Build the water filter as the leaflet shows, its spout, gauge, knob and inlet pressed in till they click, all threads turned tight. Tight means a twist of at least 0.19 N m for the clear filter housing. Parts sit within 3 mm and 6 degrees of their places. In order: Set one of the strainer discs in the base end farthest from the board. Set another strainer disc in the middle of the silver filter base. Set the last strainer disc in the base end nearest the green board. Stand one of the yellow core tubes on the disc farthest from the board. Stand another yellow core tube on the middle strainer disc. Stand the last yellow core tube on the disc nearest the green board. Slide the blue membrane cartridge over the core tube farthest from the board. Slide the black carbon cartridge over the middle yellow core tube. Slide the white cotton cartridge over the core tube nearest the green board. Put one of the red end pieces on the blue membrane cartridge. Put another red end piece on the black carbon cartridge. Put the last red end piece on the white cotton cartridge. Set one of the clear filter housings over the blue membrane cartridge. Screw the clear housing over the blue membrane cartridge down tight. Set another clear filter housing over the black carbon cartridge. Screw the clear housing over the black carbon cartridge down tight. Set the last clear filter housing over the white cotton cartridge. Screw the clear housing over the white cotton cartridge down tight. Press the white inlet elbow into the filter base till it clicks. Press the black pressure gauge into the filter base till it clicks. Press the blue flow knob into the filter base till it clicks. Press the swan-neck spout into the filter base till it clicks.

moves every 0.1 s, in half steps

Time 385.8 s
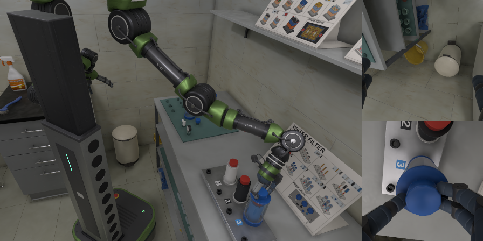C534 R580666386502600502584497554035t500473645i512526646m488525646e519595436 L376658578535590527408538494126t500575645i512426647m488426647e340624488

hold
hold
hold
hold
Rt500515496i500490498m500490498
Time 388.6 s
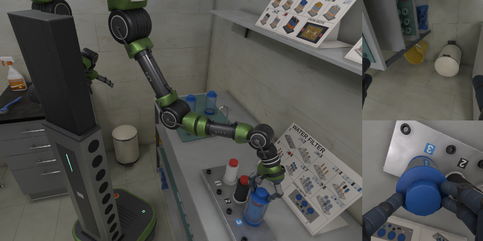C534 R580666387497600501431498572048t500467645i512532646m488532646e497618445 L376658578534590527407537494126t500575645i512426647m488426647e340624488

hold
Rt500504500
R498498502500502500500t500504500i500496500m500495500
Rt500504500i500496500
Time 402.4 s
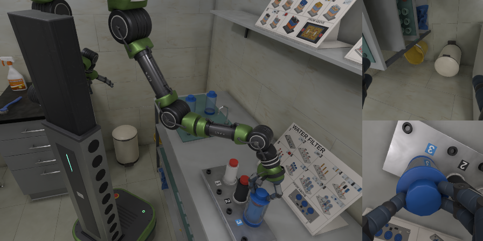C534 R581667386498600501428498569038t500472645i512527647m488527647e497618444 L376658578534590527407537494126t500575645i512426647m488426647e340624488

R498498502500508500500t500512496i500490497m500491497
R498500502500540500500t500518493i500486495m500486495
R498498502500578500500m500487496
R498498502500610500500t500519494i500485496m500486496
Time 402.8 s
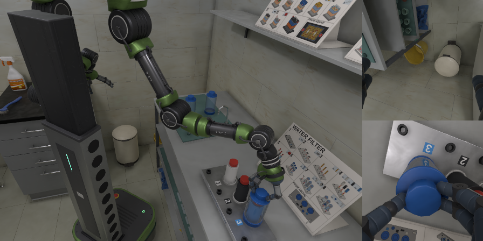C534 R580667386498600502440497580035t500473644i512525646m488526646e498618445 L376658578534590527407537494126t500575645i512426647m488426647e340624488

R498498502500626500500
R498498502498634500500
R498498502498636502500
R498498502498636502500
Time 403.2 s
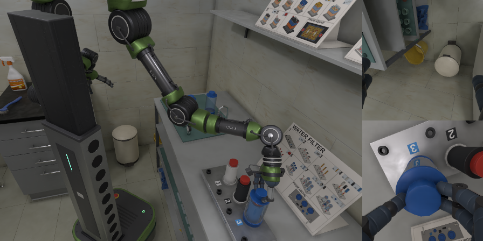C534 R580667386499600504505496600035t500473644i512525646m488525646e506612443 L376658578535590527407537494126t500575645i512426647m488426647e341624488

R498498502498636502500
R500498502498636502500
R498496502498630502500
R498496502500596502500
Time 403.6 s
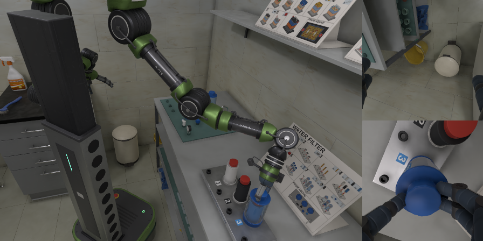C534 R580667386502600503570497571035t500473645i512525646m488525646e516600438 L376658578535590527408538494126t500575645i512426647m488426647e340624488

hold
R498496502500526502500
R498498504500494500500
Rm500489498
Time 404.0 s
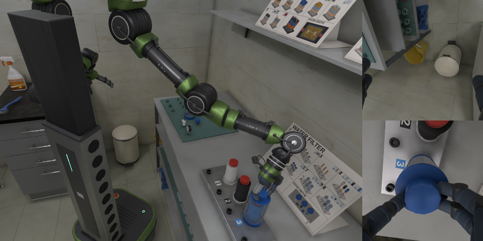C534 R581667386501600502584498554035t500473645i512526646m488523645e520595436 L376658578534590527407537494126t500575645i512426647m488426647e341624488

hold
hold
hold
R496498504500516500500
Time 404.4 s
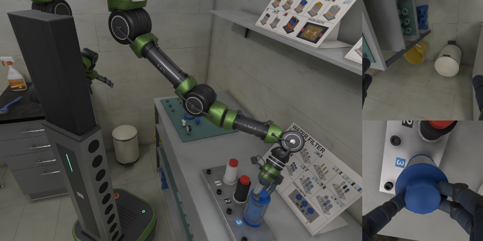C534 R581667386502600502581497558035t500473645i512526646m488523646e519596436 L376658578534590527407537494126t500575645i512426647m488426647e341624488

R496498504500530500500
R496498504500530500500
hold
hold
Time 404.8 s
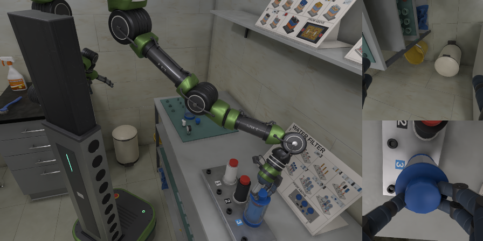C534 R581667386502600502587497549034t500473645i512526646m488523646e521593435 L376658578534590527407537494126t500575645i512426647m488426647e341624488

R498498502500500500500
hold
hold
hold
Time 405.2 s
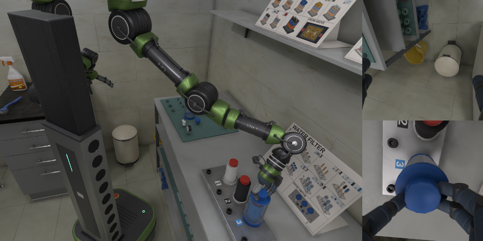C534 R581667386502600502587497550034t500473645i512526646m488523646e521593435 L376658578534590527407537494126t500575645i512426647m488426647e341624488

hold
Rt500517495i500486496m500492497
Rt500508498i500493499m500496499
Rt500499500i500501500m500501500
R496498504500496500500t500498500i500502500m500502500
R496498504500460500500t500497500i500503500m500503500
R496492504500426500500t500497500i500503500m500504500
R494464508500426500500t500491500i500508500m500512500
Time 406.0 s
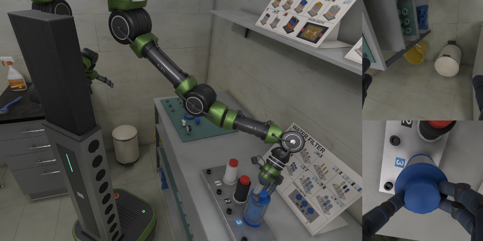C534 R581667386502600502578497563041t500470645i512529647m488526646e518598437 L376658578534590527407537494126t500575645i512426647m488426647e341624488

R492434516498446500500t500490501
R482428552498458500500t500494501
R470444596500454500500
R458466630500446500500
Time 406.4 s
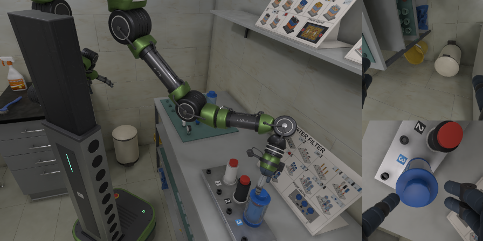C534 R579658392501600502556497583058t500461646i512536647m488536646e511608444 L376658578534590527407537494126t500575645i512426647m488426647e341624488

R454482648500442500500m500501501
R452490654500440500500
R452494656500438500500
R452496654500438500500
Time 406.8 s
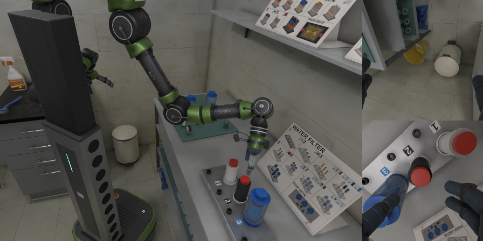C534 R573656412501600502531498595058t500462646i512536647m488537647e497621457 L376658578534590527407537494126t500575645i512426647m488426647e340624488

R452498654500438502500
R452498654500438502500
R452498654500438502500
R452498654500438500500
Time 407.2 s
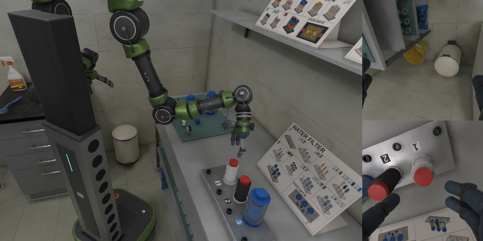C534 R565655440500600501493499600058t500462646i512536647m488537647e484628468 L376658578534590527407537494126t500575645i512426647m488426647e340624488

R452496652502438500500
R452496652502440500500
R452496652502440500500
R452496652502440500500
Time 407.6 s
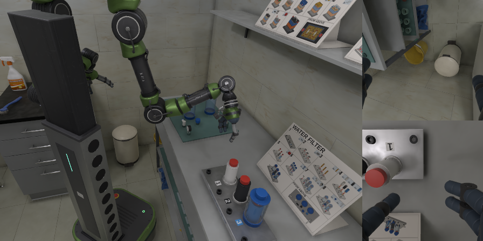C534 R558655464499600501461499592058t500462646i512536647m488537647e472632474 L376658578534590527407537494126t500575645i512426647m488426647e340624488

R452498652502438500500
R452498652502438500500
R452498652502438500500
R454496652502438500500
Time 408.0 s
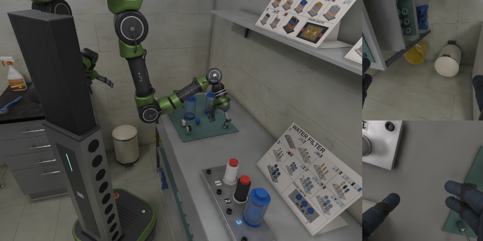C534 R551655488499600500432499574058t500462646i512536647m488537647e464633476 L376658578534590527407537494126t500575645i512426647m488426647e340624488

R454498652502438500500
R454496654502438500500
R454496654502438500500
R454496654502438500500
